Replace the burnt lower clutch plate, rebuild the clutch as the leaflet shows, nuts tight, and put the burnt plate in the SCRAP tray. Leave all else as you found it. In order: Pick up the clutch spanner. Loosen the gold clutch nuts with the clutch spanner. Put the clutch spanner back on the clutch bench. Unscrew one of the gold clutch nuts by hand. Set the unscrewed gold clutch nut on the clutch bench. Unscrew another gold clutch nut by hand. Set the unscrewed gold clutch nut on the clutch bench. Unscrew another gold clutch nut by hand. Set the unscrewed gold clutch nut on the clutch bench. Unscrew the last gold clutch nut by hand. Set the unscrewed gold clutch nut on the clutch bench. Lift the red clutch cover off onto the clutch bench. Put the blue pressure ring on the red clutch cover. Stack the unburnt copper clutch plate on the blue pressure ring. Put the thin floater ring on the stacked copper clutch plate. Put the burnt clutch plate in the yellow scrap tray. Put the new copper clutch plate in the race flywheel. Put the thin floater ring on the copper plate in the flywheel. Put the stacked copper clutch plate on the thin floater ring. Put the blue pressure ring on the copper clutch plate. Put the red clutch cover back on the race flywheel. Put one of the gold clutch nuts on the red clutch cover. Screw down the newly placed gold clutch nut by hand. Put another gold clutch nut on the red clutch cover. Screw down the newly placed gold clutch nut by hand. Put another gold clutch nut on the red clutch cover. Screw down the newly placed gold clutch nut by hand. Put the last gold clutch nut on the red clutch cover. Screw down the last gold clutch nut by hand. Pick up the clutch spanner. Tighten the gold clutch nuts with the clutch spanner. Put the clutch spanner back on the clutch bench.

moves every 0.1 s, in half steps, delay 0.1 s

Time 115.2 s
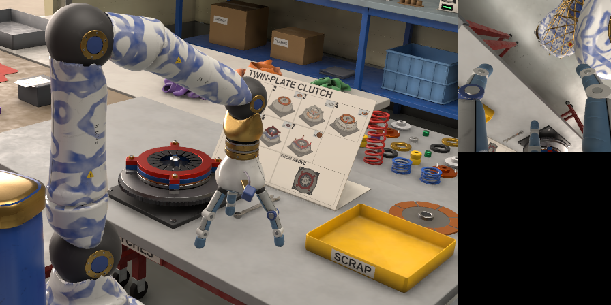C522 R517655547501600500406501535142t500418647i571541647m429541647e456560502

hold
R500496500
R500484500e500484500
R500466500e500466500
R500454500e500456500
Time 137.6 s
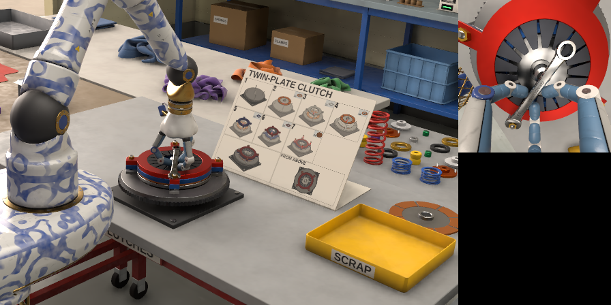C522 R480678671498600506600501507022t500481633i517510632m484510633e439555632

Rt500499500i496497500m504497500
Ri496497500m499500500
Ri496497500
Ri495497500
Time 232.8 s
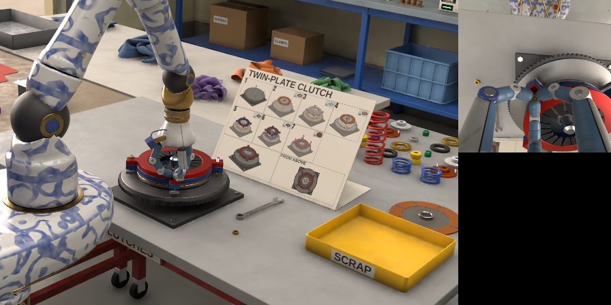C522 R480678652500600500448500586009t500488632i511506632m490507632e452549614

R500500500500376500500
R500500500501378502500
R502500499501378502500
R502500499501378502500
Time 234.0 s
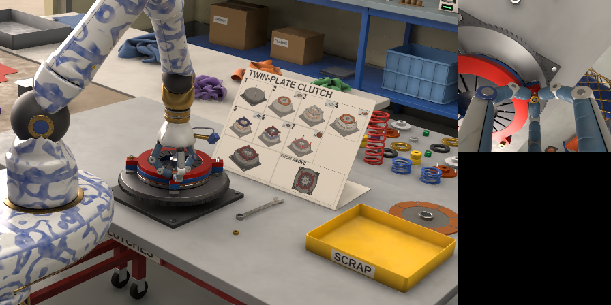C522 R480679652500600500427500432015t500484632i513508632m487508632e464553603

R498498501499624498500m496502500
R500498500497624500500t500499501
R500498500499624498500
R500500500500622500500
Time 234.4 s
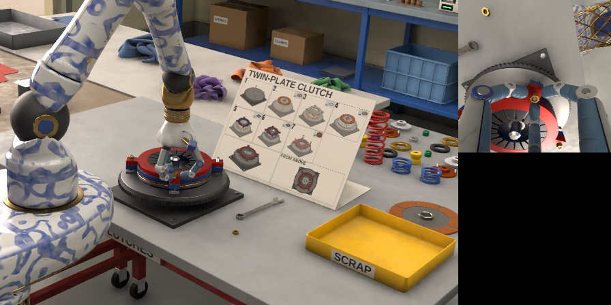C522 R480678652500600500401500515024t500480632i517510632m482510632e458551608

R500500500500622500500
R500500500499622498500
R500498500499622498500
R500498500500624500500
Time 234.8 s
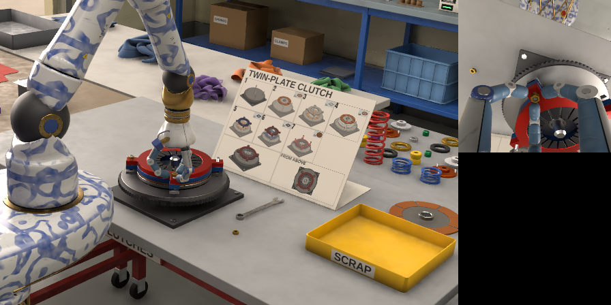C522 R480678652500600500450500587025t500480633i518510632m482510632e453549613

R499500498498622501500
R499500498497622500500
R500500500499622498500
R500498500499624498500
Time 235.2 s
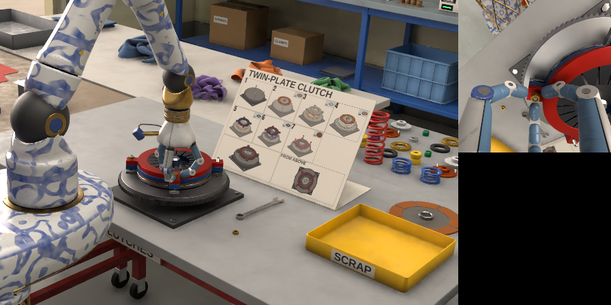C522 R480678652500600499536500593025t500480633i518510632m482510632e448549617

R500500500500622500500
R500500500500622500500
R500500500499622498500
R500498500499622498500
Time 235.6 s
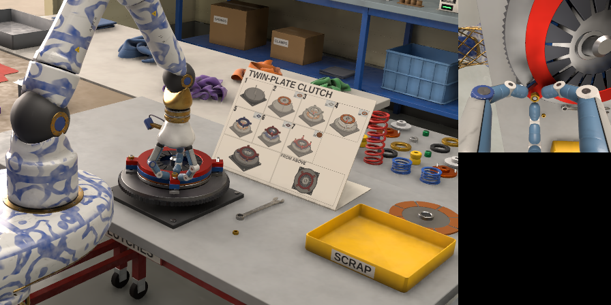C522 R480678652500600500596500530025t500480633i518510632m482510632e443549622

R500498500499624498500
R500500500499624498500e467508529
R500500500499622498500
R500500500499622498500
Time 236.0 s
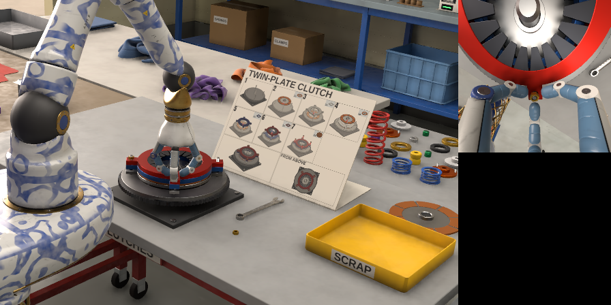C522 R480678652500600500582500443025t500480633i518510632m482510632e437551627

R499500498499622498500t500503500i498499501m502499501
R500500500499622498500t500506500i496498501m504498501
R498498501499622498500m504497500
R500500500499622498500t500504500i495497500m505497500
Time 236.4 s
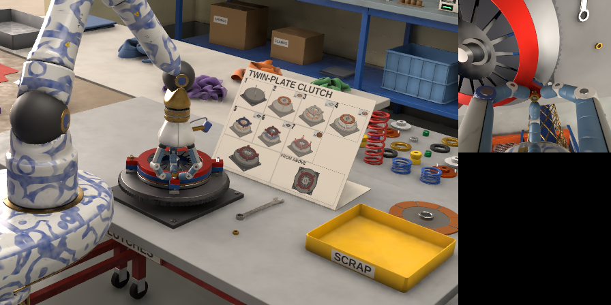C522 R480678652500600500507500400019t500484633i515509633m484509633e431553633

R500500500499614498500t500504500i495497500m505497500
R500500500500574500500t500499500i495497500m505497500
Rt500500499i499499499m501499499
Rt500502498i496498496m503498497
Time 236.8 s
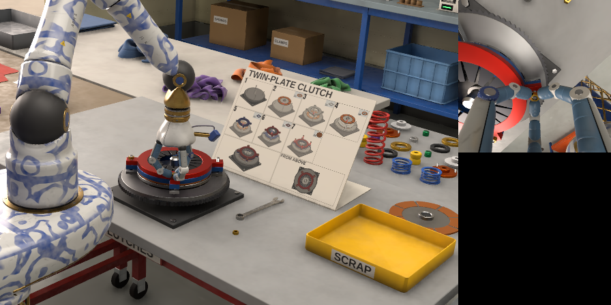C522 R480678652500600500445500417011t500486633i512507634m489506634e426556638

Rt500505497i494497495m506497495
R500500500499492498500
R500498500500454500500t500505497i493496495m507496495
R500498500500410500500
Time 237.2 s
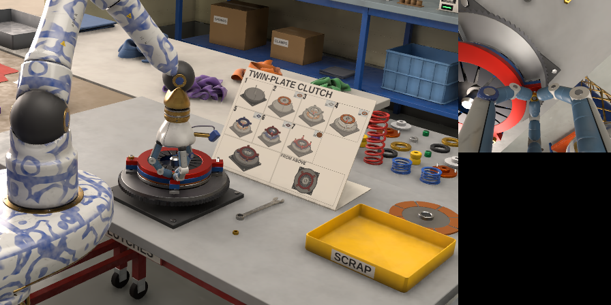C522 R480678652500600499449500414009t500487632i511507632m489506632e426556638

R502498499501388502500i493495495
R500498500501384502500t500505497i492495494m508496494
R500498500501386502500t500506496i491494493m509495493
R500498500503384500500t500507496
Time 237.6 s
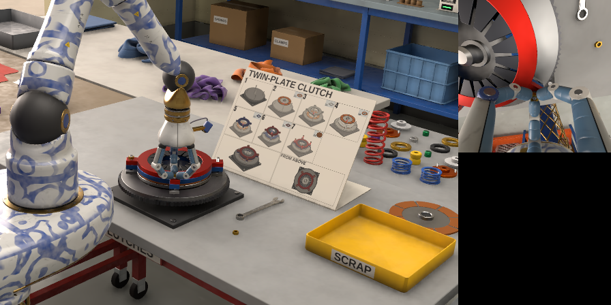C522 R480678652500600499526499404008t500487632i511506632m490506632e431553633

R500498500501384502500
R500498500500386500500t500506496
R500498500500386500500
R500498500501386502500
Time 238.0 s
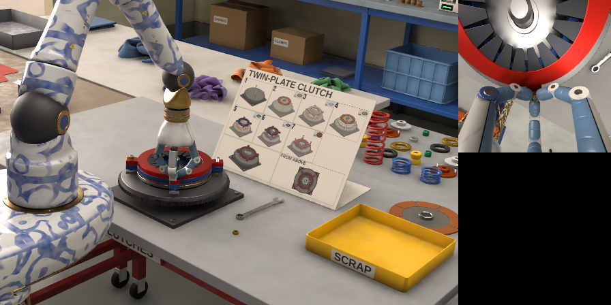C522 R480678652501600499590499455008t500488632i511506632m490506632e437551628

R500498500501386502500
R500498500501384502500
R500498500501384502500
R500498500500386500500
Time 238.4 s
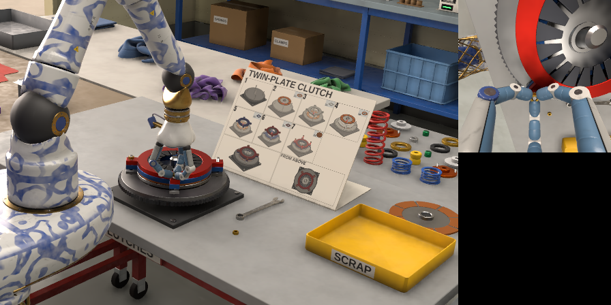C522 R480678652500600500593500537008t500488632i511506632m490506632e442549623

R500498500500386500500
R500498500498384501500
R500498500500384503500
R500498500501386502500
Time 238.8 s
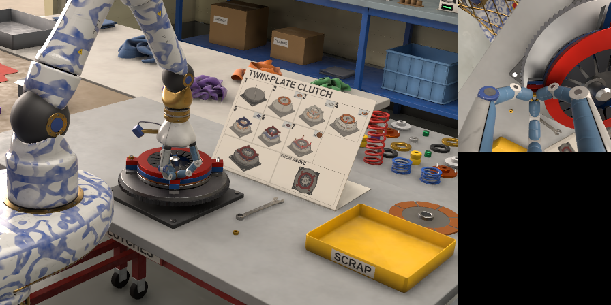C522 R480678652500600499534501594008t500488632i511506632m490506632e447549618

R502498499501386502500
R502498499500384500500
R500498500500384500500
R500498500501384502500
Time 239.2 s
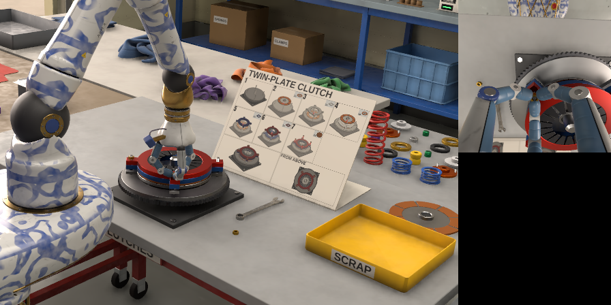C522 R480678652501600499452501588008t500488632i511506632m490506632e451549614

R502498499501386502500e520502483
R502498499501386502500
R502498499500384500500
R502498499500384500500
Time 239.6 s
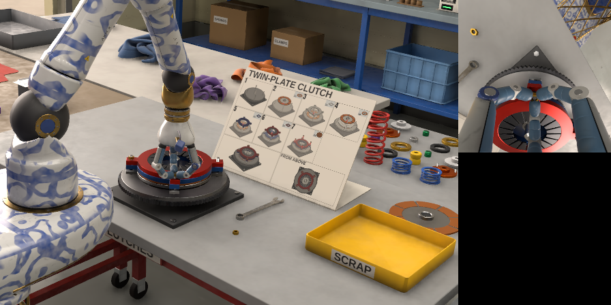C522 R480678652500600500403500523008t500488632i511506632m490506632e456550610

R500498500501386502500
R502498499501386502500
R502498499501384502500
R500498500501392502500i490495493m508493494
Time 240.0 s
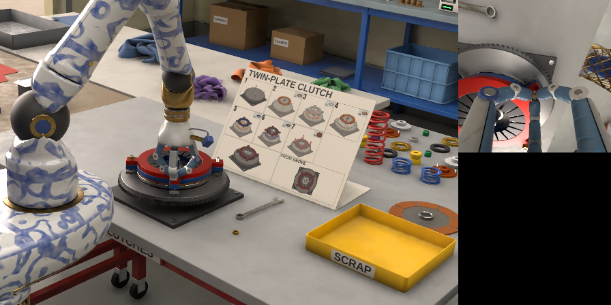C522 R480678652500600500418500443008t500488631i511506632m490506632e461551605

R502498499500432500500
R502494499
R500492500500496500500
R500492500t500503498i494496496m506496496
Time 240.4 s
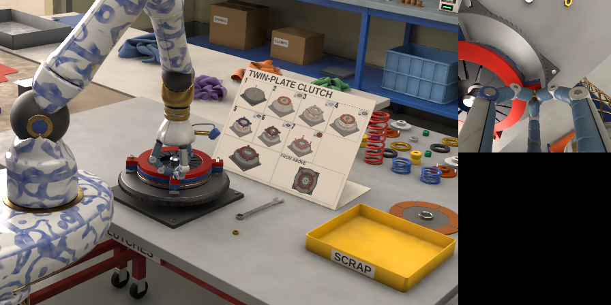C522 R480677652501600499448500415008t500488632i510506632m489505632e464552602

hold
hold
hold
R502482499
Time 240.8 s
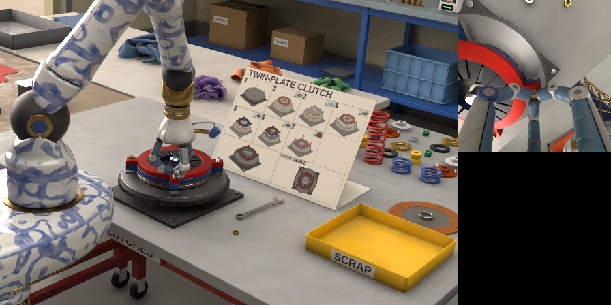C522 R480676652500600500448500415008t500487632i510505632m489505632e464552601

R505466496500508500500e486486475
R509468486500540500500t500505497i493496495m507496495e484486476
R517482480500576500500t500506496i492496494m508496494
R521496476500600500500t500507496i491495493m509495493
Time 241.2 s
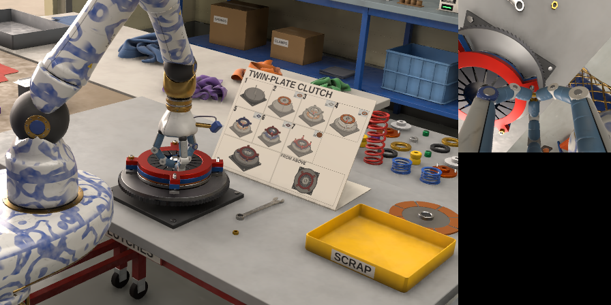C522 R481671650500600500432500426008t500487632i510505632m489505632e462550598

R523502472500610500500
R523508469498612501500m508495494
R525510470497614500500
R525516470499614498500
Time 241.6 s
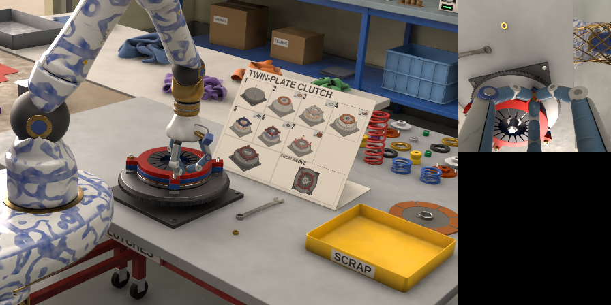C522 R486672644499600500400499497008t500487632i510505632m490505631e458548598

R526524469499612498500
R525532468500612500500
R525538468500612500500
R525540468499614498500
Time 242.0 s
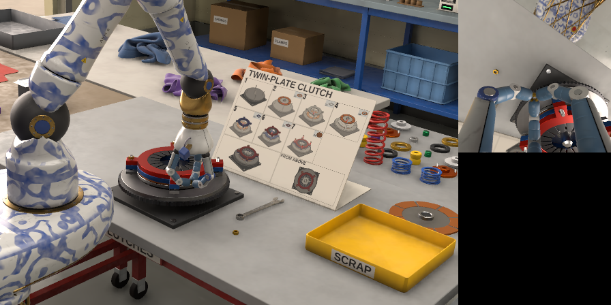C522 R492678637500600500430499572008t500487632i510505632m490505631e459549601

R525542468497614500500
R526542469499612498500
R526542469499612498500
R525542468499614498500
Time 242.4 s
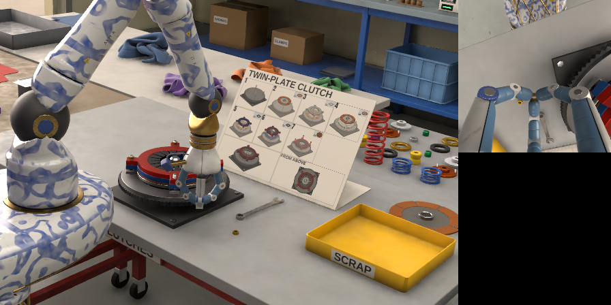C522 R497687630500600500506500600008t500487632i510505632m490505631e463553607

R525542470499610498500
R522544473499598498500
R517542480500580500500
R509540486500546500500
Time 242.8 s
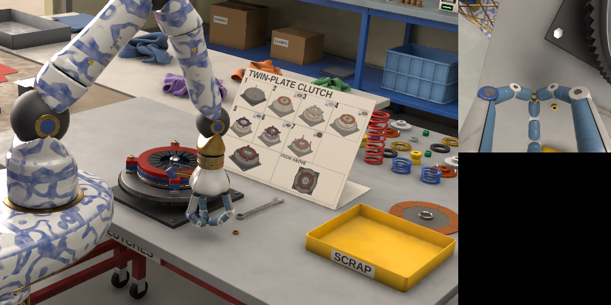C522 R502696624500600500573500569008t500487632i510505632m490505631e468559612

R503534495
R502520499
R500506500
R500500500502500499500
